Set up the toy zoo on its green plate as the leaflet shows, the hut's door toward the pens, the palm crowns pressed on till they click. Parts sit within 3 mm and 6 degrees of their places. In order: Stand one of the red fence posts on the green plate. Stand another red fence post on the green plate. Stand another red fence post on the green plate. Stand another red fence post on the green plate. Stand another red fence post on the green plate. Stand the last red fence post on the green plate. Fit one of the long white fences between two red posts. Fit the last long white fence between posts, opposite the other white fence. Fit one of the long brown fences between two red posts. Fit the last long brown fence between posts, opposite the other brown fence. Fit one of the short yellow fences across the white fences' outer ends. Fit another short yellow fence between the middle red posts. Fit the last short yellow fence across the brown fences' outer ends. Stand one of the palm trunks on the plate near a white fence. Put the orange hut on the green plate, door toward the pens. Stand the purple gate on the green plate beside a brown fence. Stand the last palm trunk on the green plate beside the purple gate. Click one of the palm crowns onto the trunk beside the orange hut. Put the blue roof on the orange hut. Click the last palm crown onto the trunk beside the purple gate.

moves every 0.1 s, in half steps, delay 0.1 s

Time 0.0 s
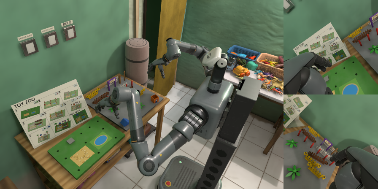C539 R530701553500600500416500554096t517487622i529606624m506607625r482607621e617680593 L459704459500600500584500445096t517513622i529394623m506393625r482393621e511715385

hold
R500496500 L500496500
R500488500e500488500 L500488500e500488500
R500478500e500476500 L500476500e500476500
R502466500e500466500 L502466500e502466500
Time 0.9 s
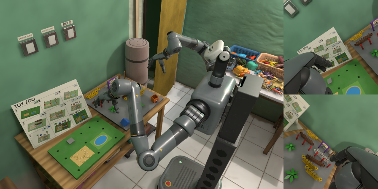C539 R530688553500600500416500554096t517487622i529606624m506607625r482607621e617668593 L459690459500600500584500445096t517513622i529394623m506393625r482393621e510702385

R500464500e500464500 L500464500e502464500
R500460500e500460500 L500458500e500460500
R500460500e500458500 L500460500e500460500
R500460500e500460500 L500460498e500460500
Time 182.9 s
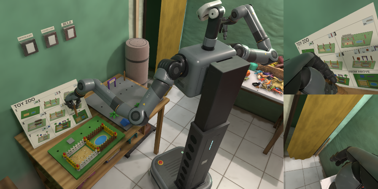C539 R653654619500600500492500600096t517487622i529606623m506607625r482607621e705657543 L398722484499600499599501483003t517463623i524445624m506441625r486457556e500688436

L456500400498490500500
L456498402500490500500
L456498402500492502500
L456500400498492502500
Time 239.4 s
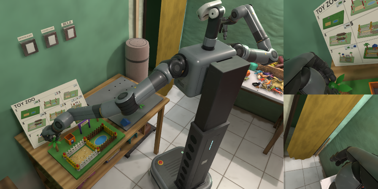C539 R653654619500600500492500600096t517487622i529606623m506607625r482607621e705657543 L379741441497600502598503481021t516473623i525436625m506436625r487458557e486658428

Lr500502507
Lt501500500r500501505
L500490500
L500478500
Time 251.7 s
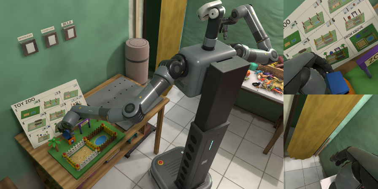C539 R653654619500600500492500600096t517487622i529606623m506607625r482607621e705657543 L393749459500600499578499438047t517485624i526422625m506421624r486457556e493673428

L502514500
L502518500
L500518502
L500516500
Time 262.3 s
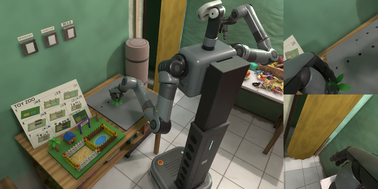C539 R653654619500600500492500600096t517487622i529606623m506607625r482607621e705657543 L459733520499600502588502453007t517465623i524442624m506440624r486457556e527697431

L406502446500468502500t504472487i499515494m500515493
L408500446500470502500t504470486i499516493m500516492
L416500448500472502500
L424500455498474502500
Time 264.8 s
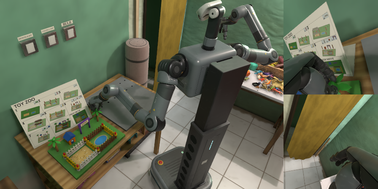C539 R653654619500600500492500600096t517487622i529606623m506607625r482607621e705657543 L430740504495600502598505483008t517465623i524442625m506440624r486457556e521700438

L500516498t503473488i499515494m500514493
Lt504470486i499516493m500516492
L500514498
L500508498t504471487
L500500498
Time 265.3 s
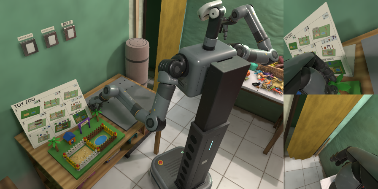C539 R653654619500600500492500600096t517487622i529606623m506607625r482607621e705657543 L430740504495600502598506484007t517465623i524442624m506440624r486457556e521700438

L500494500
L500488500
L500488500t503477491i499513495m500513494
Lt502480492i499511496m500512495
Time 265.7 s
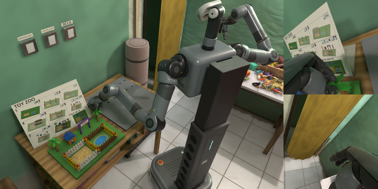C539 R653654619500600500492500600096t517487622i529606623m506607625r482607621e705657543 L430739504495600502599505484007t517465623i524442624m506440624r486457556e521700437

hold
Lt502479492
Lt502481493i499510496m500510495
L500504500t501485495i499508497m500509496
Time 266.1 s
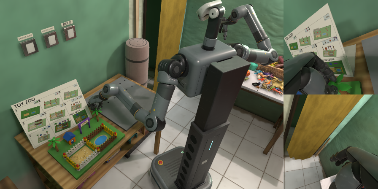C539 R653654619500600500492500600096t517487622i529606623m506607625r482607621e705657543 L430738504495600502599505484008t517465623i524442625m506440625r486457556e521700437

L500506500t501488497i500507498m500507497
L500508500t501490497i500506498m500506497
L500508498500500498500t501490497i500505498
L500506498t501491498m500505498
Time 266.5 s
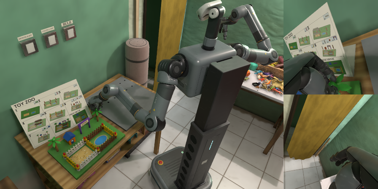C539 R653654619500600500492500600096t517487622i529606623m506607625r482607621e705657543 L430740504495600502599505484009t517466623i524442625m506440624r486457556e521700438

Lt501492498i500504499
L500502500
hold
Lt500493498i500504499m500504499
Lt500498499i500501499m500501499
Lt500501500i500499500m500499500
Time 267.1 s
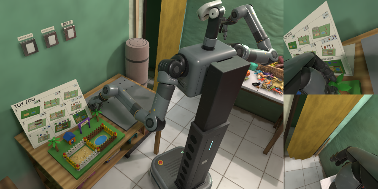C539 R653654619500600500492500600096t517487622i529606623m506607625r482607621e705657543 L430740504496600502599504484010t517467623i525442625m506440625r486457556e521700438

Lt500501500i500498500
Lt500502500i500498500m500498500
Lt500502500i500497500m500497500
Lt500506500i501493500m500494500r500501502
Lt500510500i501488500m500489500r500501505
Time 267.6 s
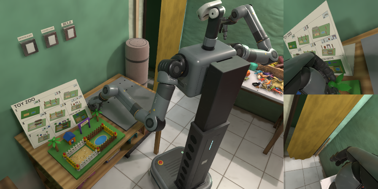C539 R653654619500600500492500600096t517487622i529606623m506607625r482607621e705657543 L430740504496600502599504484016t517470624i525438625m506437624r486457556e521700438

Lt500514500i501485500m500486500r500501505
Lt500517500i502483500m500483500r500501505
Lt500518500i502483500m500483500r500501505
Li501488500r500501505
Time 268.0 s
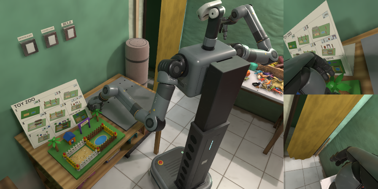C539 R653654619500600500492500600096t517487622i529606623m506607625r482607621e705657543 L430740504496600502599504484051t517487624i527420625m506419625r487459562e521700438

hold
Lm500498500
L500498500
L500488500
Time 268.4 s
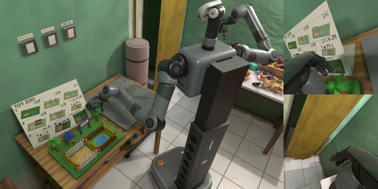C539 R653654619500600500492500600096t517487622i529606623m506607625r482607621e705657543 L430740504496600502599504484069t517496624i527411625m506410625r487460566e521700438

L500474500
L500452498
L502434490
L512438460e508478464
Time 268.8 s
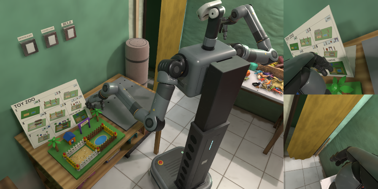C539 R653654619500600500492500600096t517487622i529606623m506607625r482607621e705657543 L430730503496600502599504484070t517497624i527411625m506410625r487460566e520699436

L523454431
L528470415500500498500
L528480407
L528486405
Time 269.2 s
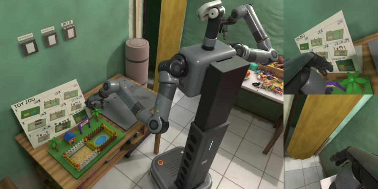C539 R653654619500600500492500600096t517487622i529606623m506607625r482607621e705657543 L434723488496600502599504484070t517497624i527411625m506410625r487460566e530692425

L530488407498500498500
L530488407
L528488407500500498500e565468477
L528486405500500498500e568494503
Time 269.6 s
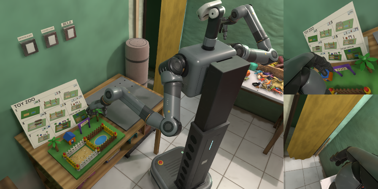C539 R653654619500600500492500600096t517487622i529606623m506607625r482607621e705657543 L440720468497600501599503483070t517497624i527411625m506410625r487460566e545685418

L530486405498500498500e564502513
L530488407e556482498
L528488407500500498500e549462486
L526488413500500498500
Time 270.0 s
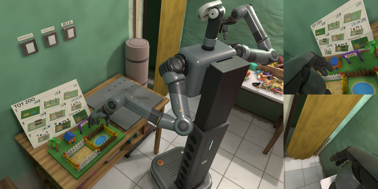C539 R653654619500600500492500600096t517487622i529606623m506607625r482607621e705657543 L447717447498600500599502483070t517497624i527411625m506410625r487460566e558681417

L523490425e532478497
L516492447e520498507
L509496468e510508510
L505498486e502506506
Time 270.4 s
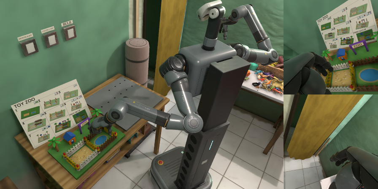C539 R653654618500600500492500600096t517487622i529606623m506607625r482607621e705657543 L451715433499600501599502483070t517497624i527411625m506410625r487460566e563679418

hold
hold
hold
hold
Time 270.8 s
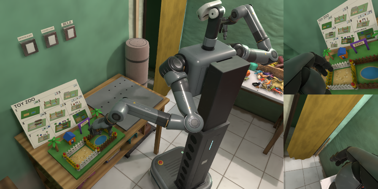C539 R653654619500600500492500600096t517487622i529606623m506607625r482607621e705657543 L451715432499600500599501483070t517497624i527411625m506410625r487460566e563679418

hold
hold
hold
hold
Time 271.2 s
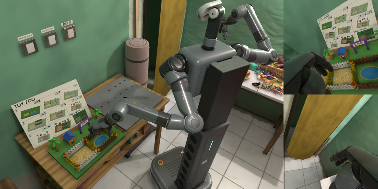C539 R653654619500600500492500600096t517487622i529606623m506607625r482607621e705657543 L451715432499600500599501483070t517497624i527411625m506410625r487460566e563679418

hold
hold
hold
hold
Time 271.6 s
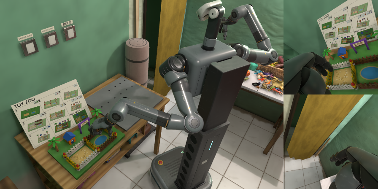C539 R653654619500600500492500600096t517487622i529606623m506607625r482607621e705657543 L451715432499600500599501483070t517497624i527411625m506410625r487460566e563679418

done
